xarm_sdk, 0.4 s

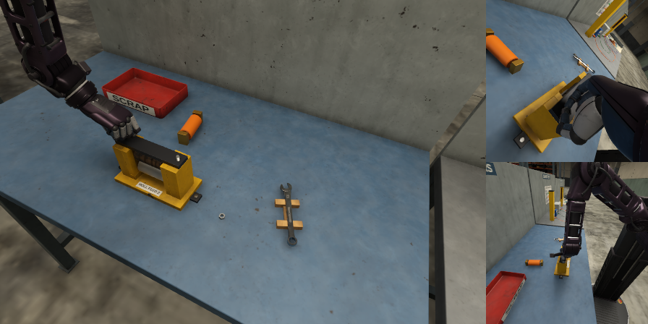R 154 -486 122, 0 -1 -100, -92 -39 0, 3, tips 14 27 90, 15 48 91, 5 37 53, -8 35 48, -18 35 43. Base. Camera -326 -208 573, 34 -60 -72, -84 -54 5
arm.set_servo_cartesian([153.7, -485.6, 122.3, 179.7, -0.7, -67.1])
arm.set_gripper_position(31)
arm.move_thumb(13.9, 27.3, 89.9)
arm.move_index(15.4, 48.4, 90.9)
arm.move_middle(5.5, 37.4, 53.3)
arm.move_ring(-8.1, 34.8, 47.8)
arm.move_little(-18.1, 34.7, 43.2)
base.move(0.0, 0.0, 0.0)

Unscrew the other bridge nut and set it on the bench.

arm.set_servo_cartesian([153.2, -486.7, 122.2, 179.6, -0.5, -60.4])
arm.set_gripper_position(67)
arm.move_thumb(14.1, 24.2, 90.1)
arm.move_index(15.4, 51.7, 91.2)
arm.move_middle(5.5, 37.4, 53.2)
arm.move_ring(-8.2, 34.3, 48.1)
arm.move_little(-18.1, 33.7, 43.2)
base.move(-0.1, -0.1, 0.0)
